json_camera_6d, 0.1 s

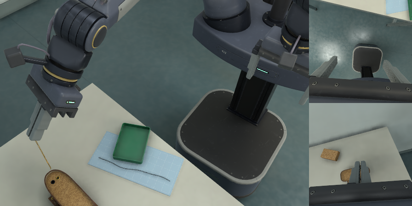R -227 56 596, -46 83 31, -63 -56 55, 2. L 262 -39 672, -1 61 79, -80 -48 36, 110. Camera 1598, 1 -61 -79
{"right": {"position": [-0.227, 0.056, 0.596], "rotation": [-0.628, -0.057, -0.776, -0.626, -0.556, 0.547], "gripper": 0.002}, "left": {"position": [0.262, -0.039, 0.672], "rotation": [-0.601, 0.632, -0.490, -0.799, -0.479, 0.363], "gripper": 0.110}}

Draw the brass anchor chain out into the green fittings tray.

{"right": {"position": [-0.223, 0.054, 0.597], "rotation": [-0.628, -0.057, -0.776, -0.626, -0.556, 0.547], "gripper": 0.000}, "left": {"position": [0.263, -0.039, 0.672], "rotation": [-0.601, 0.631, -0.491, -0.799, -0.479, 0.363], "gripper": 0.110}}
